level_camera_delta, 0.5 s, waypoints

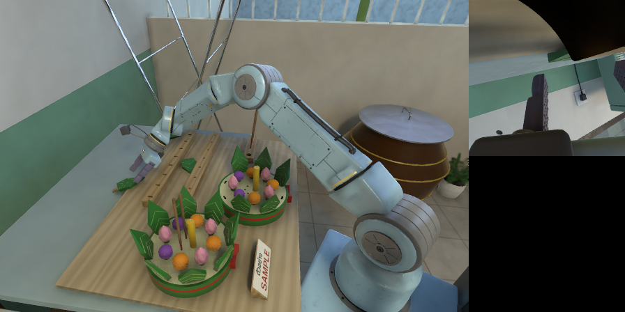R -311 505 669, -64 66 -40, 46 -9 -88, 62. Base. Camera 547, 0 56 83, 100 -1 0

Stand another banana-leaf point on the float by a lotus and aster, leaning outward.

R479525482498499498500 B500500500
